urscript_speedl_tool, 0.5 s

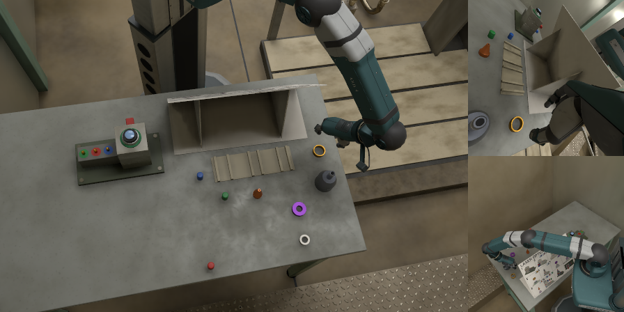R 365 1171 516, 9 99 13, -83 0 56, 34, tips 15 13 124, 15 80 125, 6 43 74. Base. Camera 1296, 7 93 36, 100 -8 0

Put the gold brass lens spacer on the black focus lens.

speedl(in_tool([0.014, 0.000, 0.092, 0.00, 0.00, 0.00]), a=5)
rq_move(166)
set_thumb([0.000, 0.000, 0.000])
set_index([0.000, 0.000, 0.000])
set_middle([0.000, 0.000, 0.000])
set_base([0.000, 0.000, 0.000])
